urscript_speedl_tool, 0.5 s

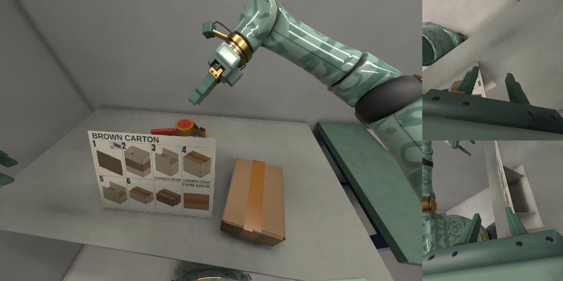R -36 178 317, -67 66 -33, 8 50 86, 50. L -516 308 192, 0 100 0, -62 0 79, 55. Base. Head -3 46. Camera 572, 0 72 70, 100 0 0

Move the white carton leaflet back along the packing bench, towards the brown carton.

halt
